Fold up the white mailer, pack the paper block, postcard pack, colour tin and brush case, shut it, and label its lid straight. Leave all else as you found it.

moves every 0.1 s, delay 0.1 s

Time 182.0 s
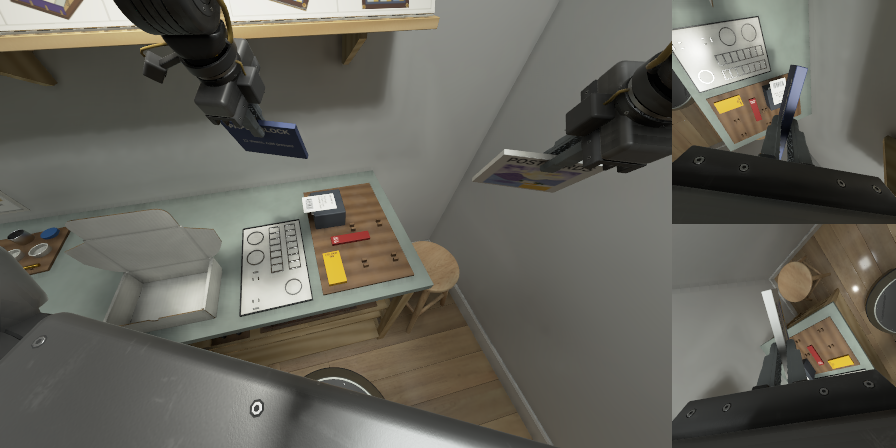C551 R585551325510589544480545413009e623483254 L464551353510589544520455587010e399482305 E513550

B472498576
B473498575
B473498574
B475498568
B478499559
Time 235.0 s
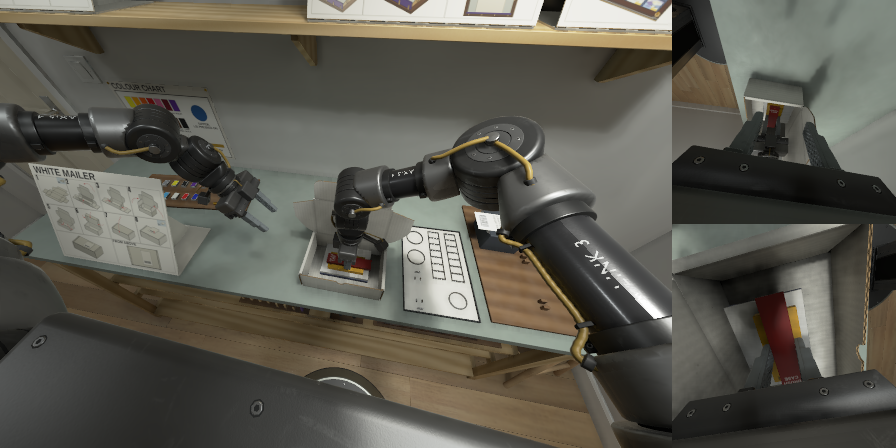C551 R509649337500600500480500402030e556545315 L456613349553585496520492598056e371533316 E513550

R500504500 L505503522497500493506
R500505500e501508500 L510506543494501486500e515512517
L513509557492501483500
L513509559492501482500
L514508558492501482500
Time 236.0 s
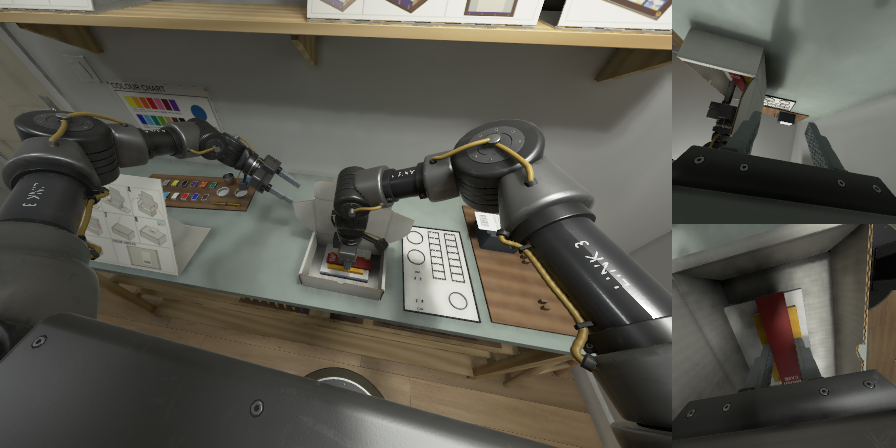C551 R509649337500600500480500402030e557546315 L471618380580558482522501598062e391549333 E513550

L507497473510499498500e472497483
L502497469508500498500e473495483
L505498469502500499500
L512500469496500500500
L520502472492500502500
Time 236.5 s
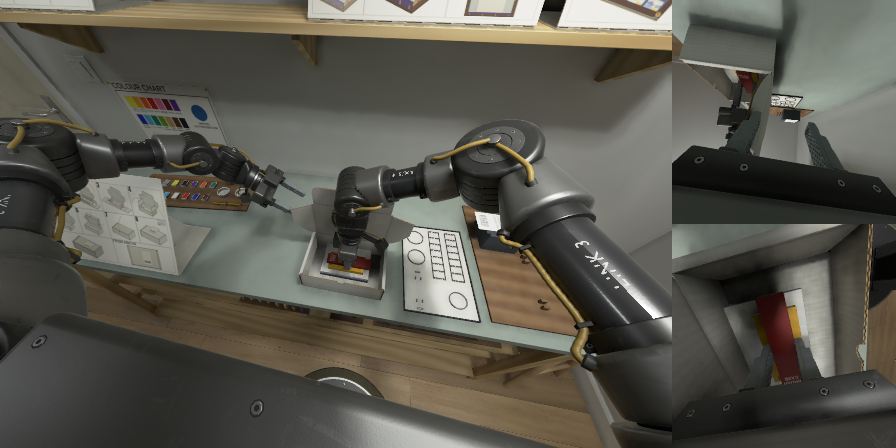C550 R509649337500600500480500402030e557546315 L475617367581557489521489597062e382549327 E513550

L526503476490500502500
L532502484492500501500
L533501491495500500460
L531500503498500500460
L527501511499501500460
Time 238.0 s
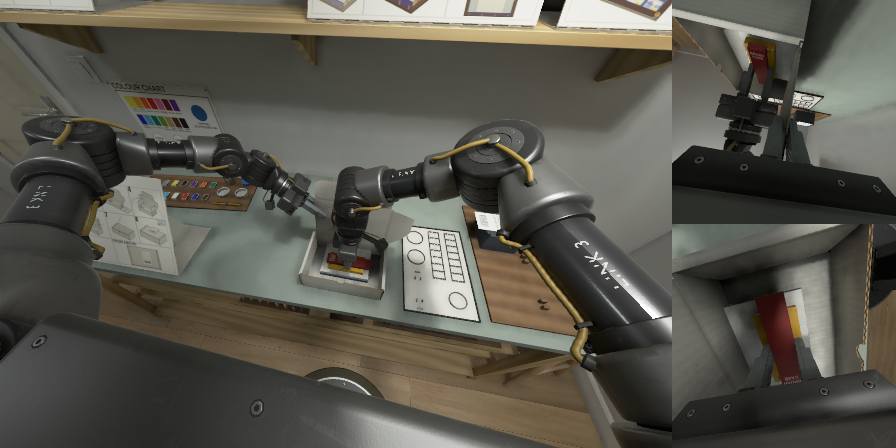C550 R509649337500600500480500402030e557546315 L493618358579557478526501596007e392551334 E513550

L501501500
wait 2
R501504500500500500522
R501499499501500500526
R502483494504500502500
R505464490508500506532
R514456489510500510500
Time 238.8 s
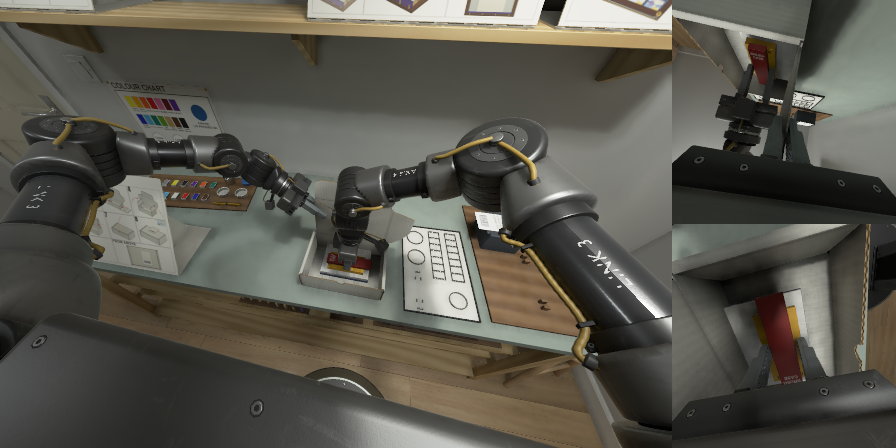C551 R510647336500600502480502402044e559545315 L493618358579557477527501596007e393551333 E513550

R525461489508499513500e564474493
R537472491506499517500e585484485
R546478493504498521500 Le502495502
R552482493503498522500
R554481493503498523500
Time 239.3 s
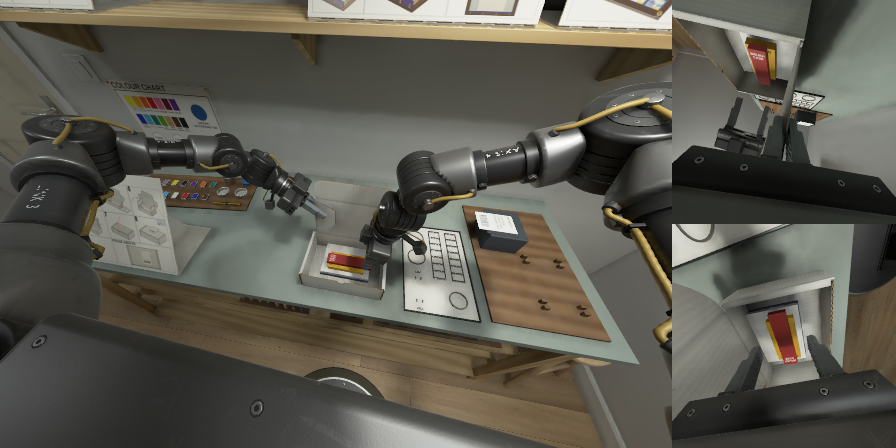C551 R523629331476596515480510403062e593534309 L494617358579557477527501596007e393550334 E513550

R553482493503498523500
R551482495503498524500
R549485498501498527500e568525433
R546487504500499528500
R540490516499499526500
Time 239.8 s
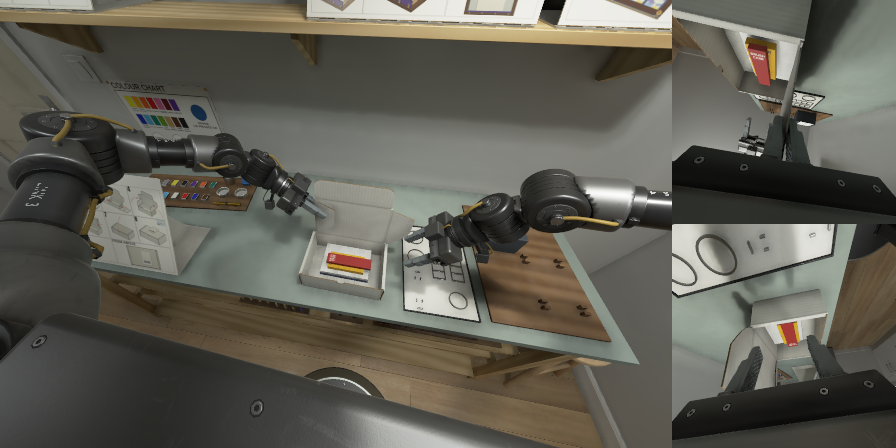C551 R548620328440578518479507402062e637544281 L493617358579557477527501596007e393550334 E513550

R532493529498499521500
R521497544498499512500
R513499554499500505500
R507500559
R504501557e468500538
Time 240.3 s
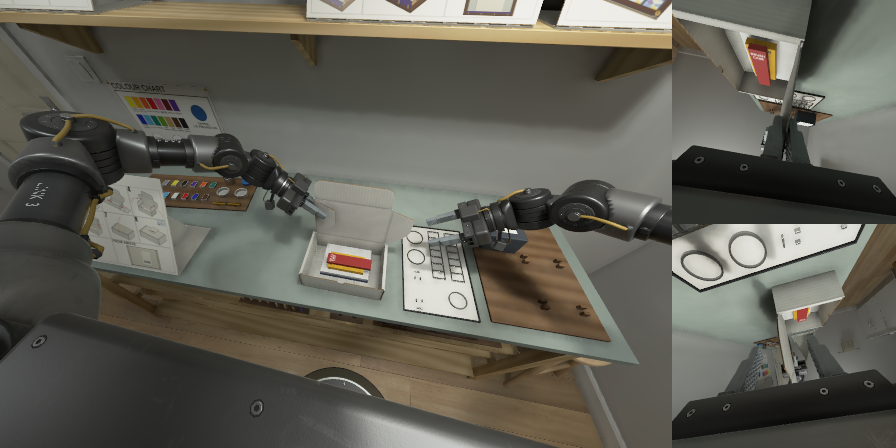C551 R562617344420557516480499402062e641552276 L493618358579557477527501596007e393550334 E513550

R492501544
R478501527501501499500
R470501507504501498500
R472499493508500498500
R480498480510500498500
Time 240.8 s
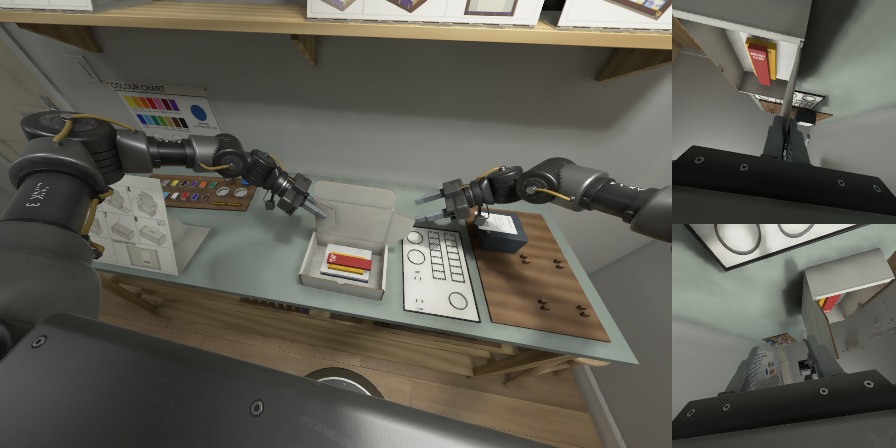C551 R557617361420558517480501402062e629553289 L494618357579557477527501596007e393550334 E513550

R485497473509500499500
R484498471503500499500
R478500474497500501500e504499495
R471502480492500502500
R466503485491500502488
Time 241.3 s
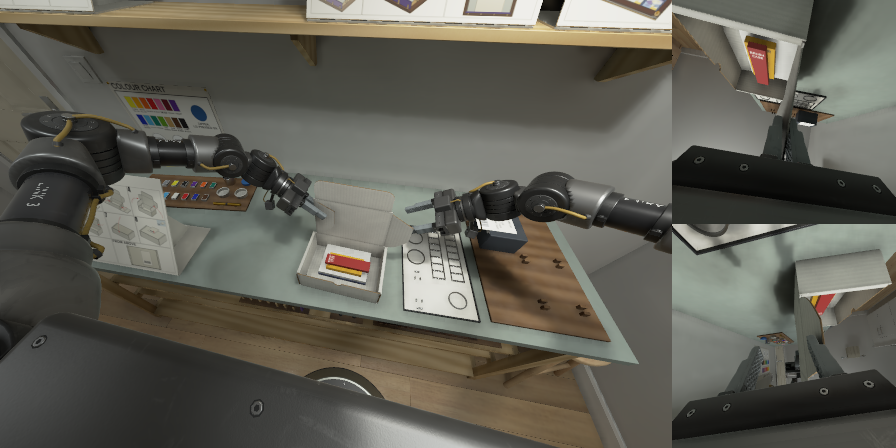C550 R548617350421558522479510403062e634553283 L493618357578557476529501596007e393550334 E513550

R464502489492500502500
R468501491496500501500 L501501501501498500500
R478502489505500499500 L500502495507499499500
R488504488513500498500 L499503489514499497500
R495506486518500497500 L498504485519500496500
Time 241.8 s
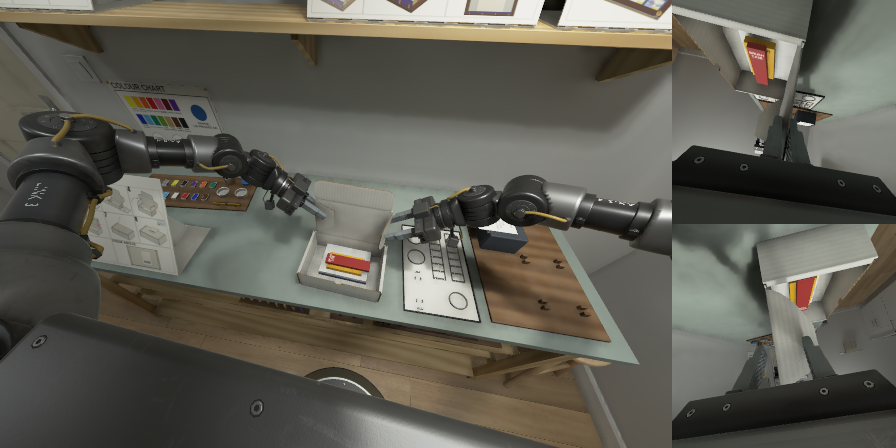C551 R534618344420558518480503402050e631555287 L493618357579557479527498596007e392550333 E513550

R497506486519500497500 L498505484519500497500
R498506487519500496500e509508489 L498506485519500497500
R498508488518501496500 L498507486519500497500
R498508488519500496500 L498508486519500496500
R497509488519500497500 L498509486519500496500
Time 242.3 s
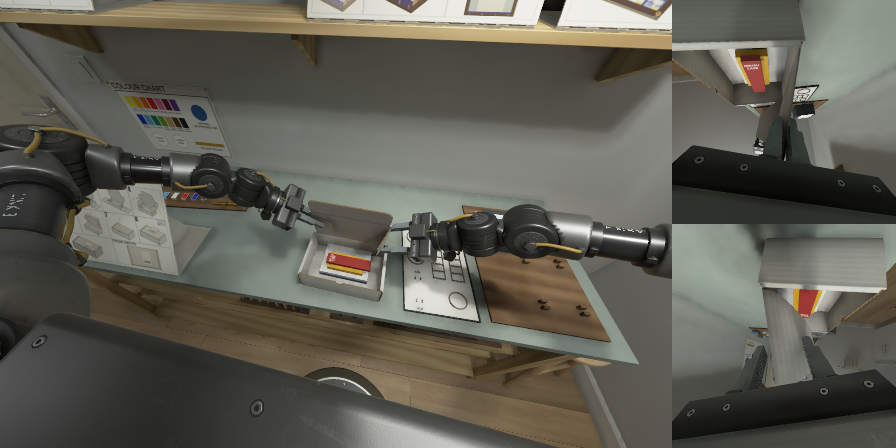C551 R532621337424555536481534408050e635560282 L492619350583556497526466590007e382552327 E513550

R498511489519500497500 L498510487519500497500
R497512490519500497500 L498511488518500497500
R498512490519500496500 L498511488518500496500
R498511490518500497500 L498511488517500497500
R499507494511500498500 L499508492512500498500
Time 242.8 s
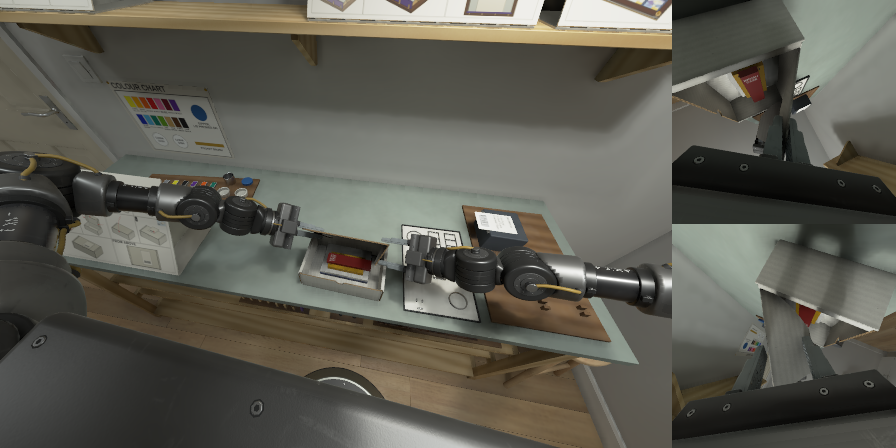C551 R530626332427545552485563424050e638573275 L490623344587548514522437575007e375561321 E513550

hold
L500502499
hold
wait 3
R499500499
hold
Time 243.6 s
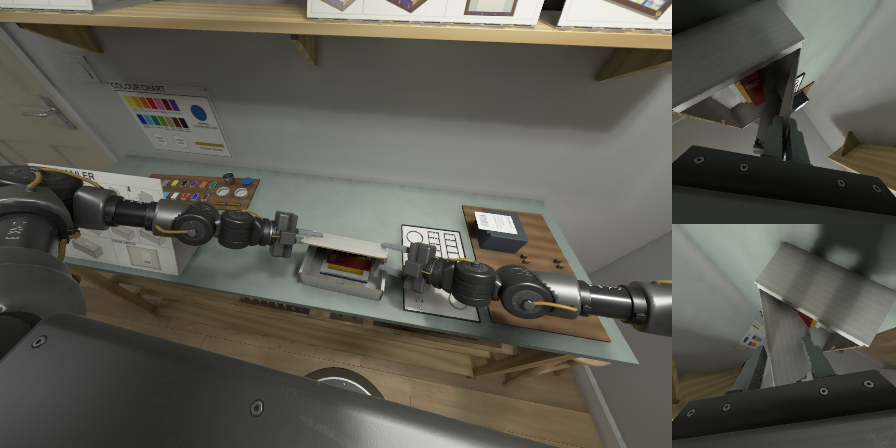C551 R530628330428541556486570430050e638578272 L490624342588544519521429568007e374564319 E513550

hold
hold
R514497498500501500506e509491492
R526493496500501499510
R525482498497503497500
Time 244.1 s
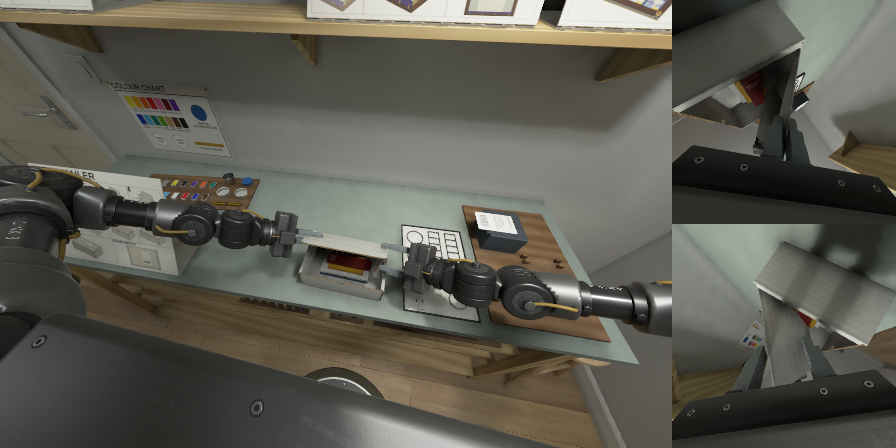C551 R532627329428541556486570430050e639577271 L490624342588544519521429568007e374564319 E513550

R514471502492506495500
R504462506489509492500
R497459507487510490500e486431537
R488462506487509489500e469423548
R480468505488509489500e452419552
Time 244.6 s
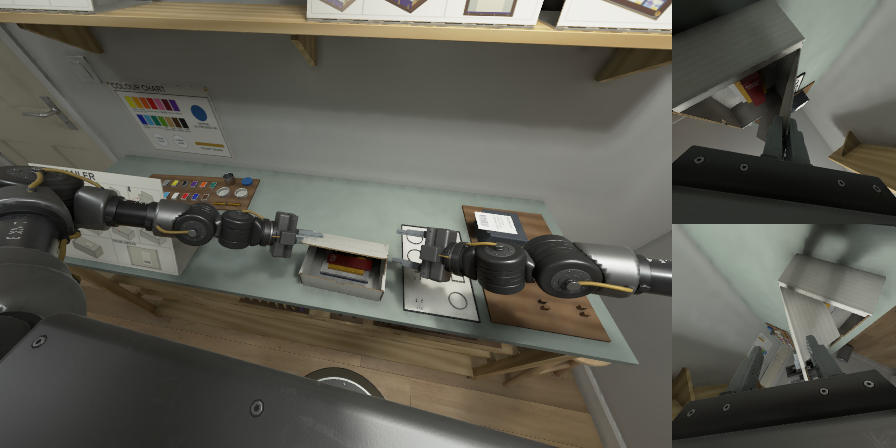C551 R538613330439555557484562423060e641557275 L490625342588544519521429568007e374564319 E513550

R466476503489508490500e431423556
R454483502490507490500e414427553
R447487502490506491500e403432543
R446489501490506491500e401442530
R449491499491506491500
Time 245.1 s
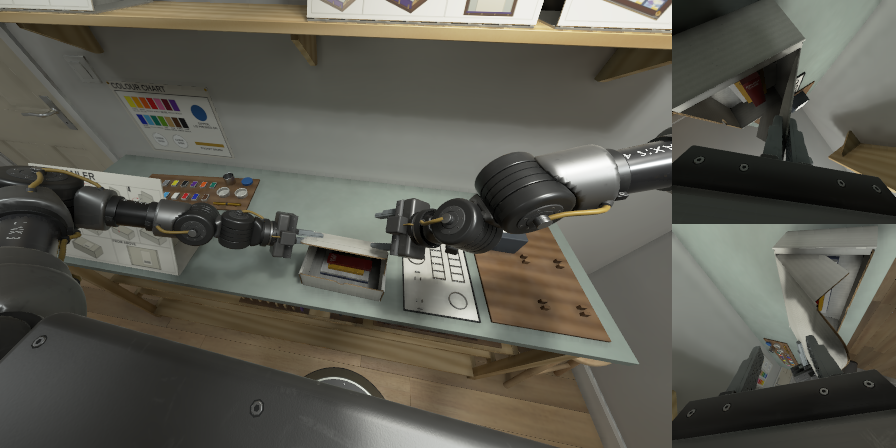C551 R521602331455573552483550415060e608521300 L490624342588544519521429568007e374564319 E513550

R455495496492505492500
R469507490
R483520486
R492530487
R493534493500500500500e482525512
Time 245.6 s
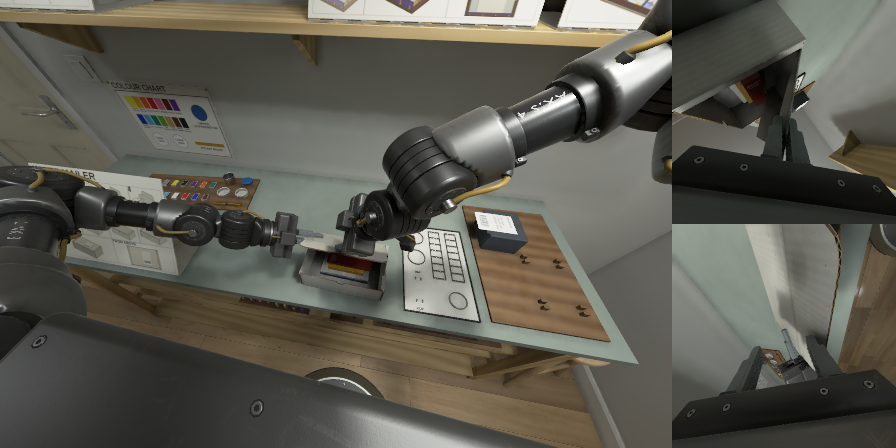C551 R502603328467582546482542411060e576510306 L490625342588544519522429567007e375565319 E513550

R494537501e487529512
R493535510
R495528518
R497522523 L503497498500499498500
R499520515 L503501495506500497500
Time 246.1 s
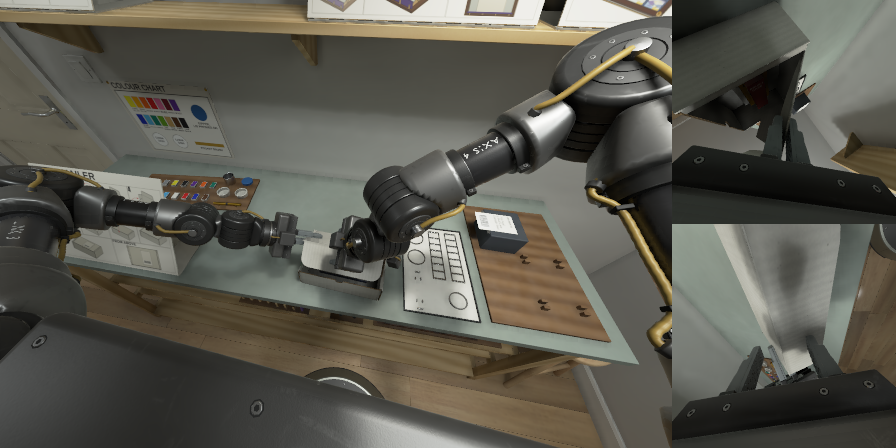C551 R499618329467583545482542411060e571523311 L489626342587546519523429567007e374564319 E513550

R499520504 L501506492513500496500
R498520495 L499510489517501495500e498521492
R498519493 L498511489517501496500e499523491
R499518494 L499512491516501497500e500522492
R500517496 L500512492515501497500
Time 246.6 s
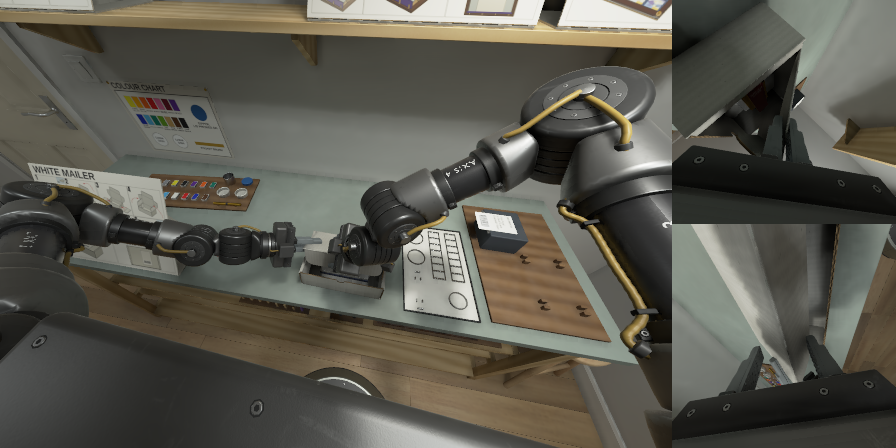C551 R498627331467583545482542411061e571532314 L489629339589536528518416551007e373572316 E513550

R501516497 L500511493514501497500
R501514497e498510501 L500511493512500498500
R501509498e498507501 L500507495508500499500
Re499501500
L500502498
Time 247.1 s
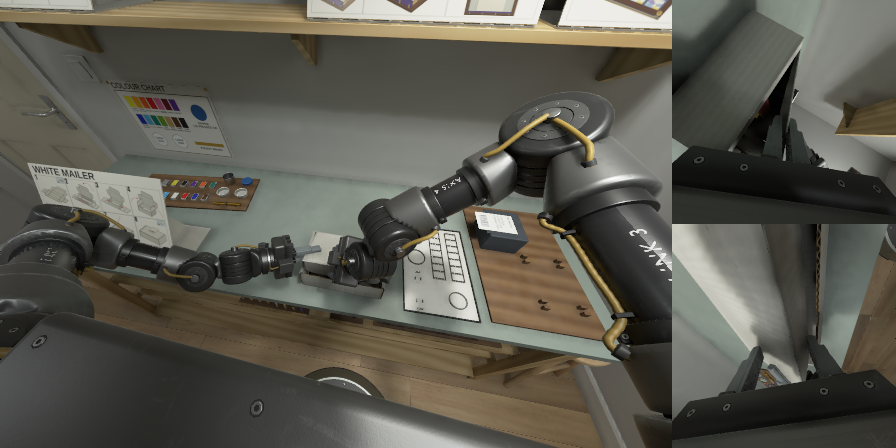C551 R498634328467583546482542411061e569538314 L489633337591524535513406531007e374582312 E513550

hold
hold
R502497487496502497509
R503495474493504493500 L500501498500501500510
R503495476 L499501499500501500508
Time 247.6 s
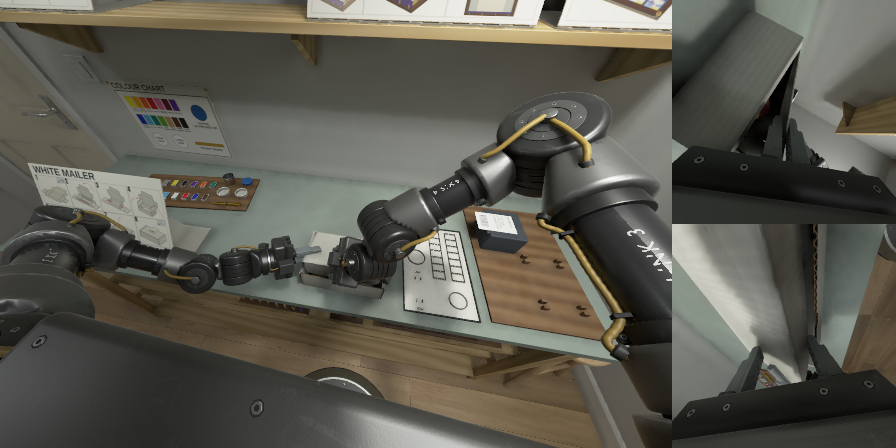C551 R498634327468583545482541411061e567537314 L489633337591524535513406530007e374582312 E513550

R502498489498502497500 L499500499
hold
R501501500
hold
L499499499
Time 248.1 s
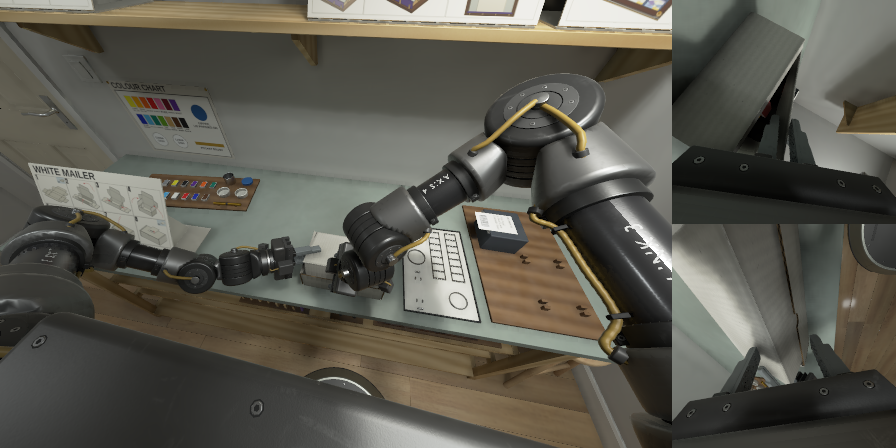C551 R499633321474587542481537409070e561533314 L489634336591524534513406530015e374582312 E513550

L492497496
L485496494
L480495492
L479494492
L479493492
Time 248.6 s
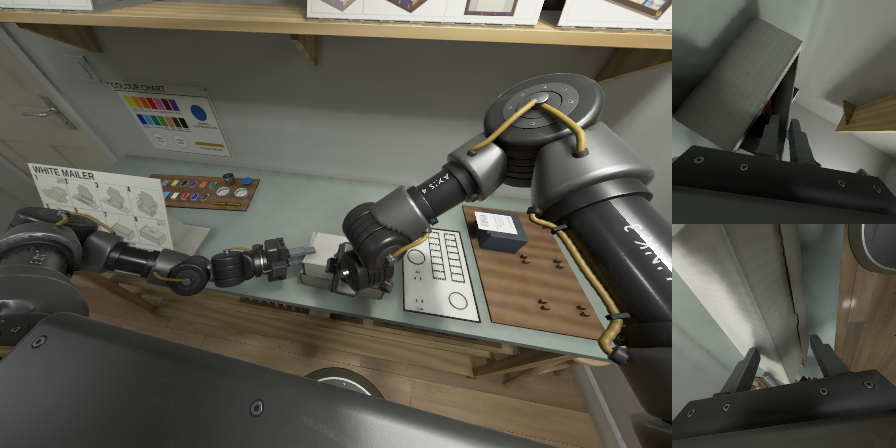C551 R499633321474587542481538409070e561533314 L484633335591524534514406530015e370580309 E513550

R500502499 L479494492
R500506498 L478494491
R499512497 L477494491
R499515496 L476493491
R500516496e500521503 L476494491
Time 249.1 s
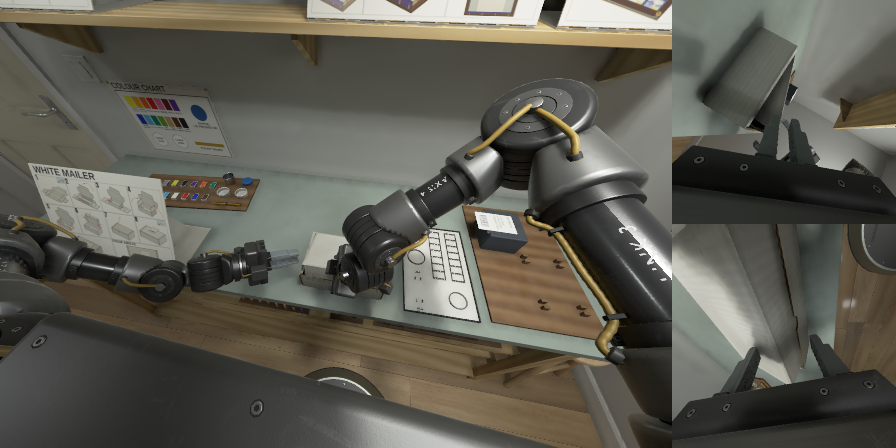C551 R499635320474587542481538409070e561535314 L473629330591524534513406530015e361574301 E513550

R500516497e505522502 L475494490
R500515497e505524503 L477494491
R500512498e504519502 L485495494
R500509499
R501506500
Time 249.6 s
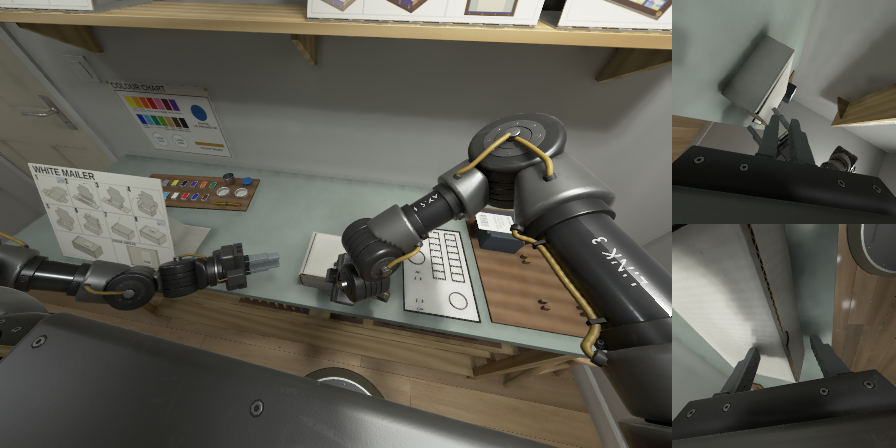C551 R498642319474587542481538409070e562545315 L462626326591524534513406530015e354567291 E513550

hold
hold
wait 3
L501500499
R500500500
hold
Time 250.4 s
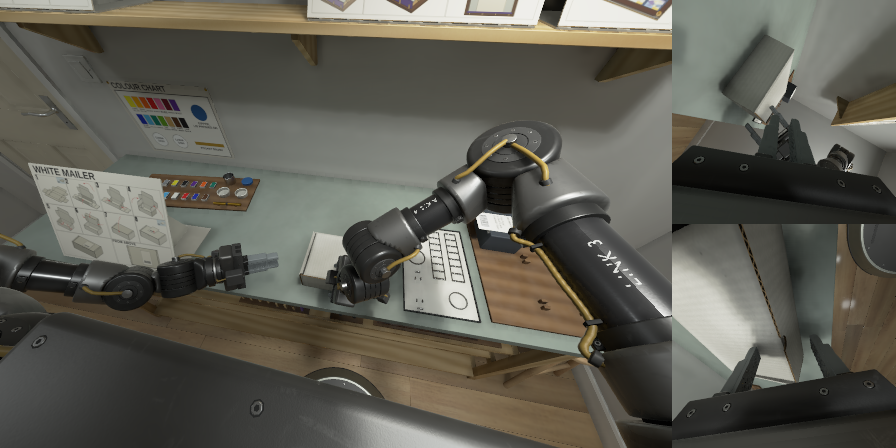C551 R498643319474587542481537409070e562547315 L462626326591524534513406530015e354567291 E513550

hold
R501479501 L491482520497496504500
R503456502500500499500 L482464539495493507500
R510437506500501497500e504436492 L476452550494491509500
R517431508500502496500e510429486 L475452550493490509500
R524428512500503495500 L475452551493490510500
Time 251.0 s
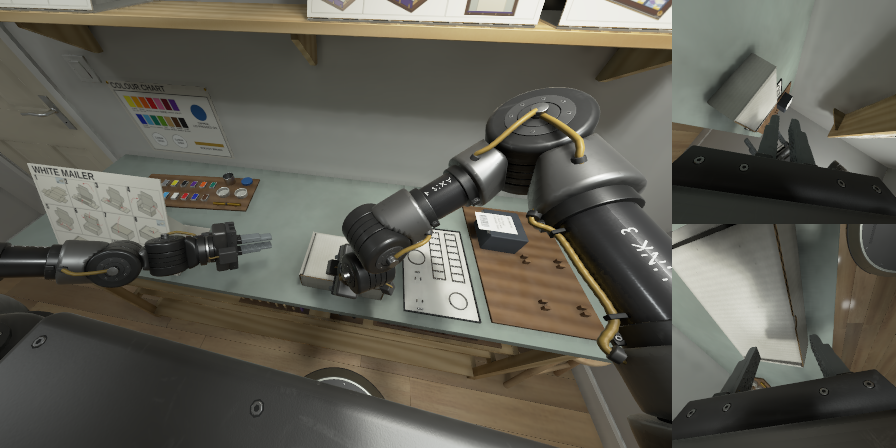C551 R500629320475588541481538409070e563533314 L456615338586532539518409537015e350558286 E513550

R528427513500503494500 L477452551493490510500
R534430512500503493500 L483452547493490510500
R539434508501503494500e535443467 L491452542492489511500
R546439504500503494500 L504451534491488512500
R553443501500503494500 L516450526490486514500e528465553
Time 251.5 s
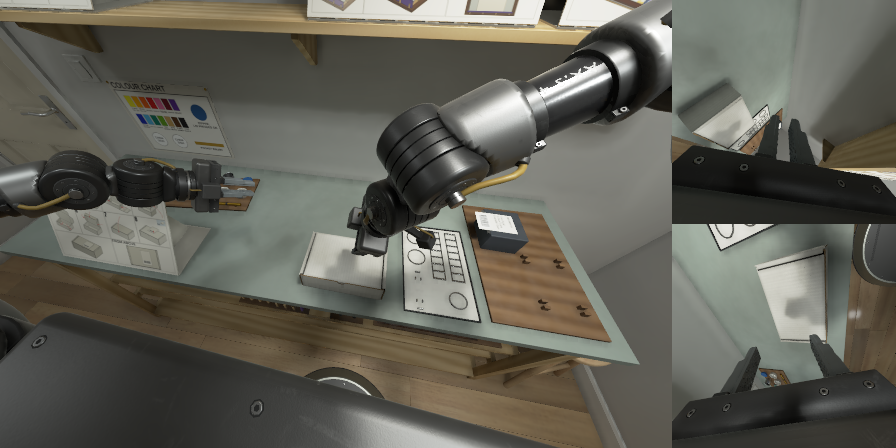C551 R515595325486589543480540411070e577501301 L447592362572551548524417551015e350549287 E513550

R560448498500503494500 L529450518490485515500e543449563
R564451497500503494480 L536448510489484516535
R568456497500503494500 L536451495488483518500e568423555
R570459498500503494500 L532453480487482519500e575405533
R572464500500503493500 L523457462486480521500e577392505
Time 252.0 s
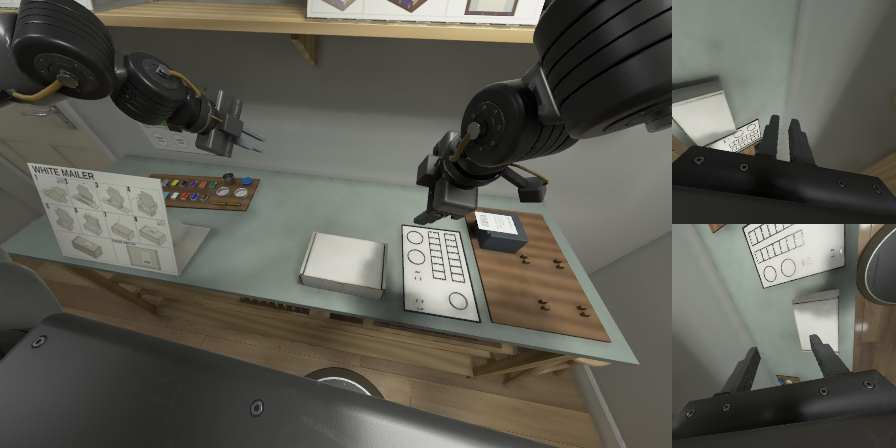C551 R543569324497590544480542412066e601485280 L459567369544574551527435571020e372524314 E513550

R574467501500503493500e542493452 L515461451486480520500e574396482
R576469503500503494500e536494451 L506475462490485514500e551431479
R572472504501503494500e531499457 L501491482495493507500
R546483504
R516494505
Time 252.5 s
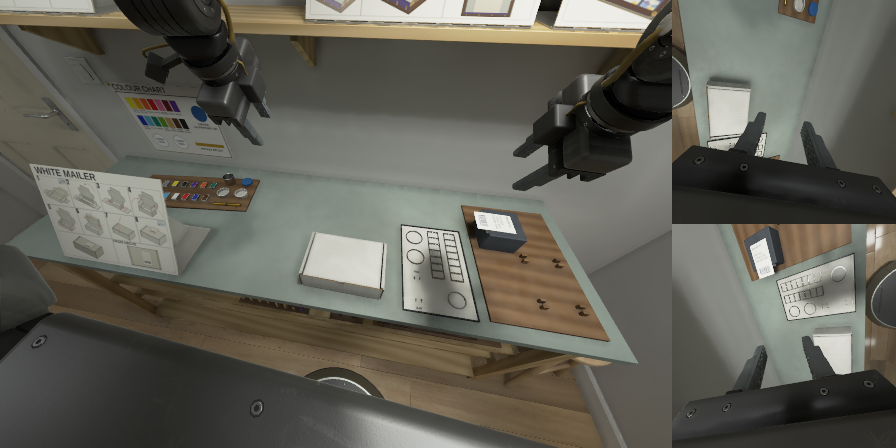C550 R579553325508589544480545413050e620483258 L465551354510589545519454586050e397487312 E513550

hold
R499500501500501499500
hold
hold
hold
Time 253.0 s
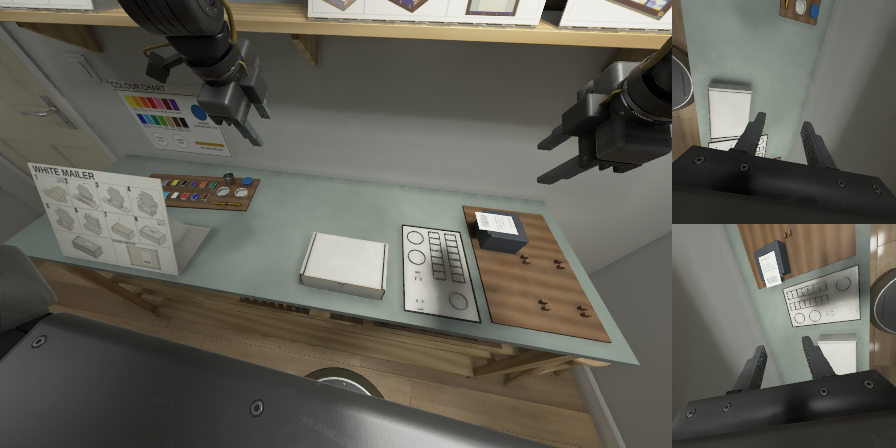C551 R584551325510589544480545413050e623483255 L465552353510589544520455587050e399487311 E513550

hold
R499500502
R500500501
hold
hold
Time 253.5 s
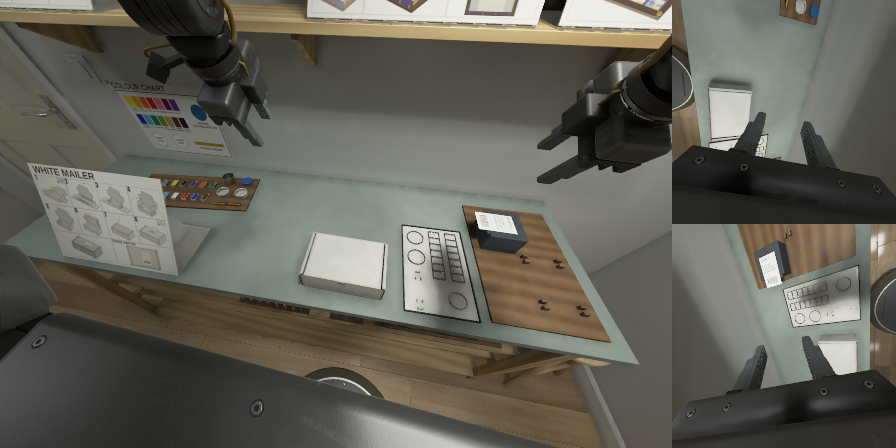C551 R584551326510589544480545413050e623483255 L465552353510589544520455587050e399487311 E513550

R519516516507500498480
R537532532515499497500
R547544540518499497500
R547547540518500497500e534548506
R543550538517500497500e530551507
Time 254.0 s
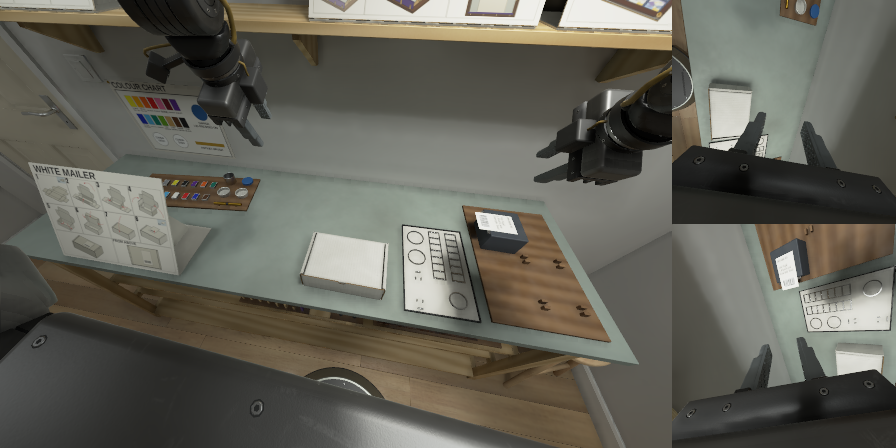C551 R595561335513581557482558421030e633494257 L465552353510589544520455587050e399487311 E513550

R537551535516500496500e528554506
R530552529515499496500e526556503
R525554522514499497500e524557498
R519557511514500497500e523560494
R513557501513500498500e521560488
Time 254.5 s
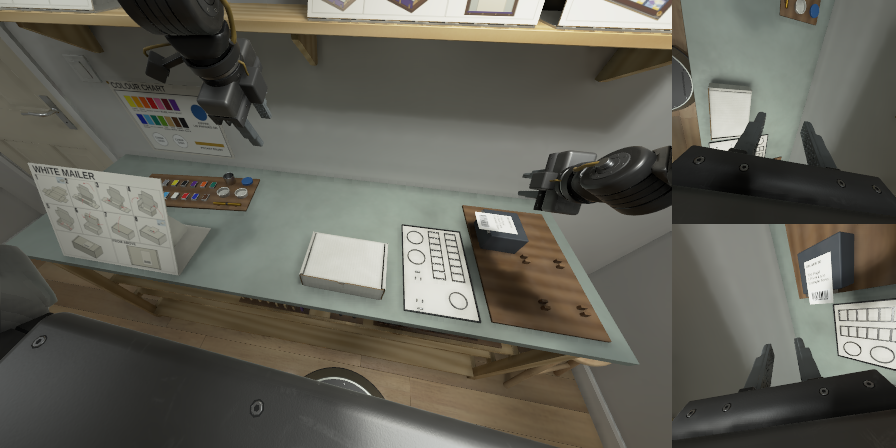C551 R612586352516564575487577438030e645520260 L465551353510589544520455587050e399487311 E513550

R506555492512500498500e518559484
R501550488510499498500
R498548486510499498500e511564479 Le500500500
R498546486510499498500e506571480
R501544486509500498500e500571482
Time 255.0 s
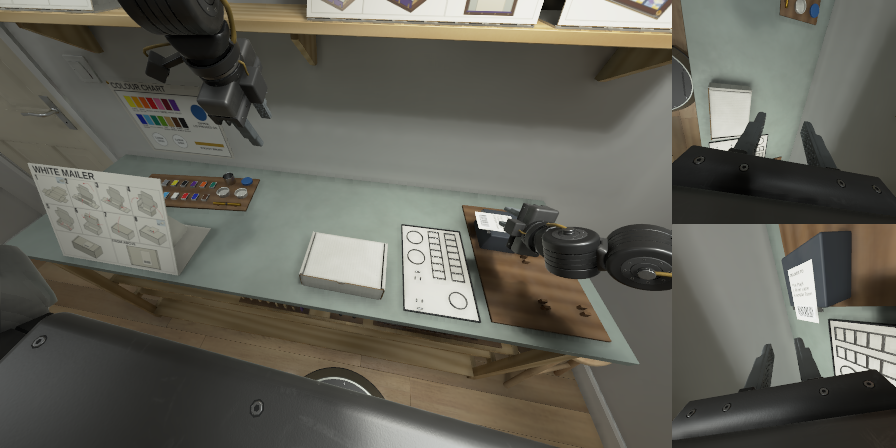C551 R615613349517549586490587452030e653548254 L465551353510589544520455587050e399487311 E513550

R503529490507500498500e498548486
hold
hold
hold
hold
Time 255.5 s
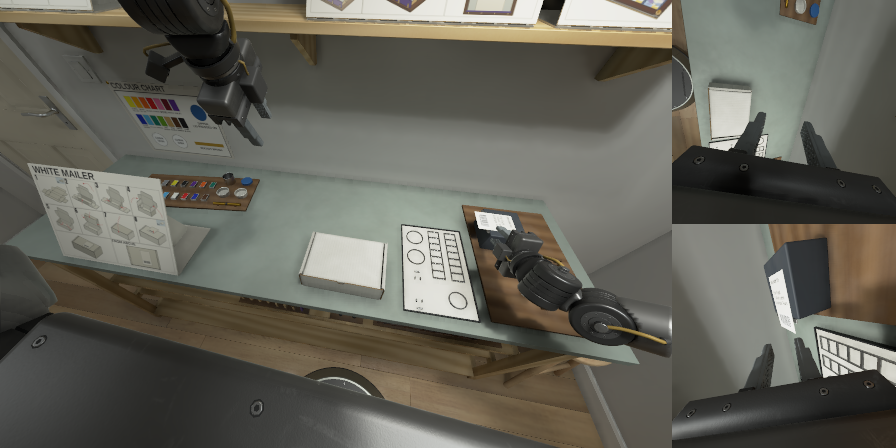C551 R615625346518541589492591460030e652567248 L465551353510589544520455587050e399487311 E513550

R500501500
R501502501
R501510506506501499500
R501520512512501498500
R501526515514501497500
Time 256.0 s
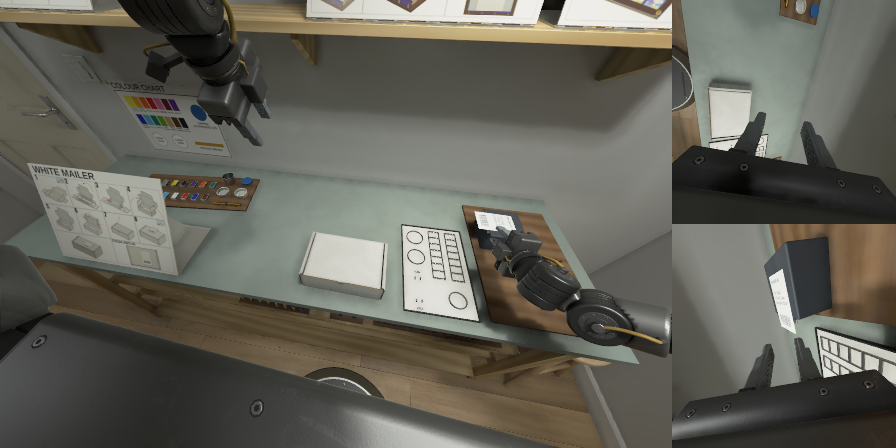C551 R615626347519538590492592462030e652569250 L465551353510589544520455587050e399487311 E513550

R503523518512501497500
R504516519508501498500
R504511521
R504506520
R504504519
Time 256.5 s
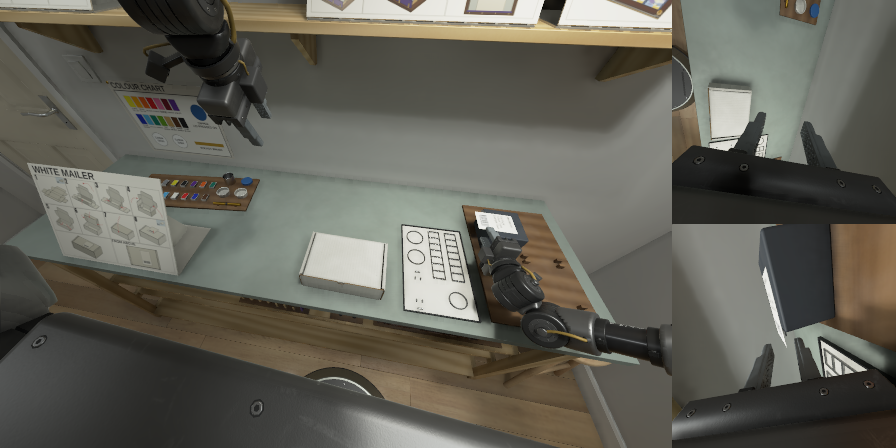C551 R617636355521523595495597478030e644584257 L465551353510589544520455587050e399487311 E513550

R504503519e495497511
R504503518e495497512
R503502512
hold
hold
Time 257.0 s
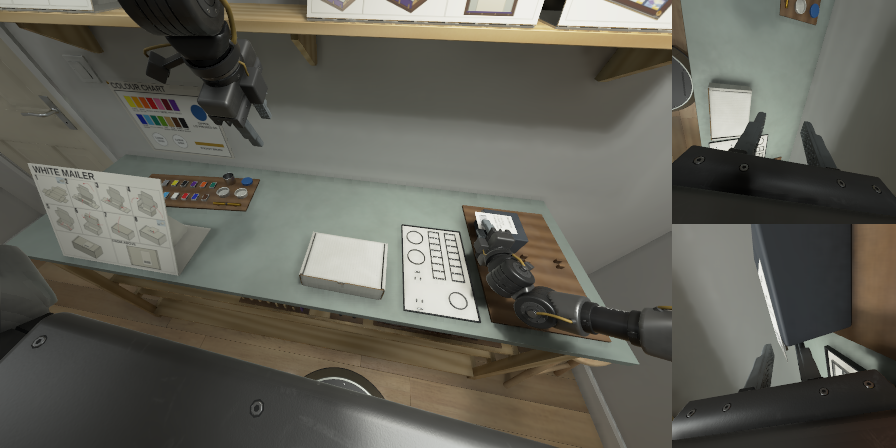C551 R619638364521522595495597478030e641583262 L465551353510589544520455587050e399487311 E513550

R500500499500500500470
R500500500
hold
hold
hold
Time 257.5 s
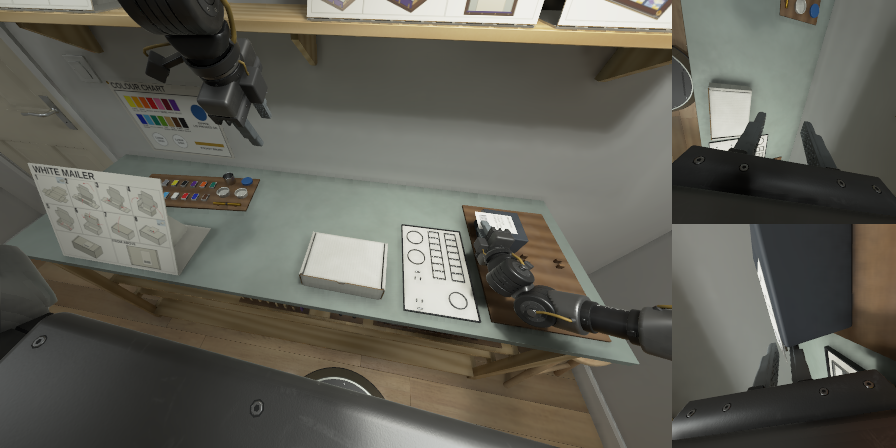C551 R619638364521523595495597478009e641583262 L465551353510589544520455587050e399487311 E513550

hold
hold
L500500500
hold
hold
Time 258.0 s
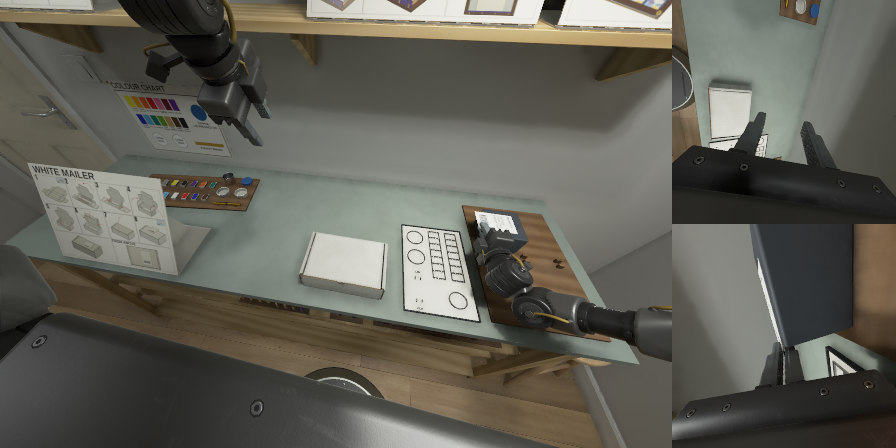C551 R619638364521520596495598480005e641584263 L465551353510589544520455587050e399487311 E513550

hold
hold
hold
hold
hold
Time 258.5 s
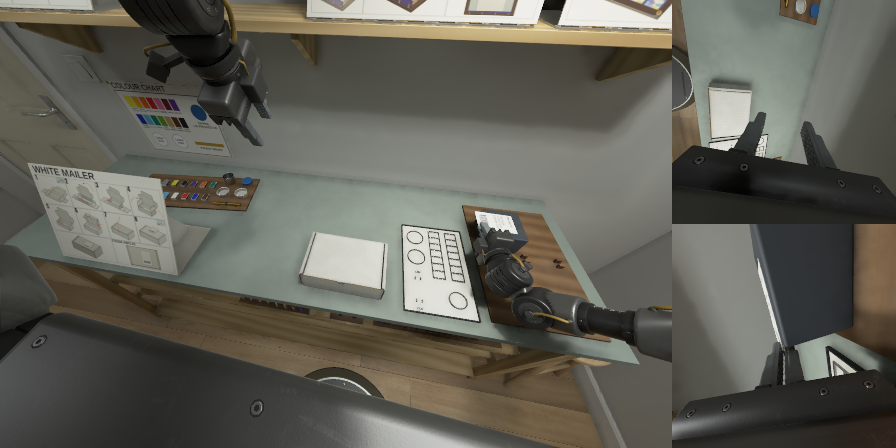C551 R619638364521520596495598480005e641584263 L465551353510589544520455587050e399487311 E513550

hold
hold
hold
hold
hold
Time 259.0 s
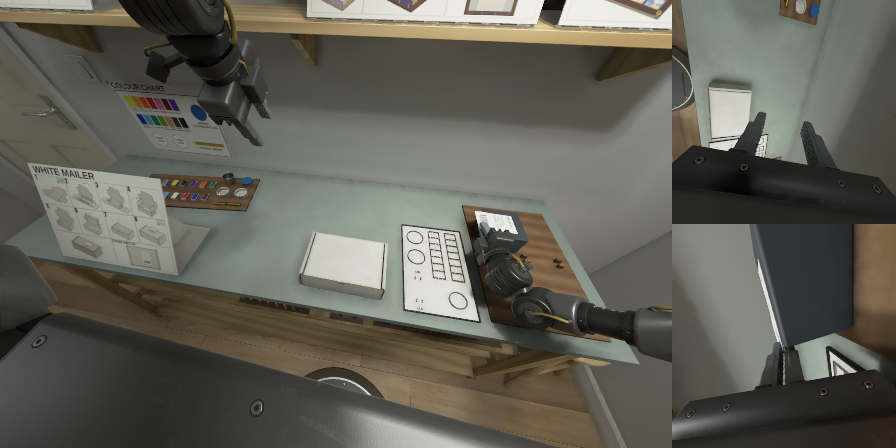C551 R619638364521520596495598480005e641585263 L465551353510589544520455587050e399487311 E513550

hold
hold
hold
hold
hold
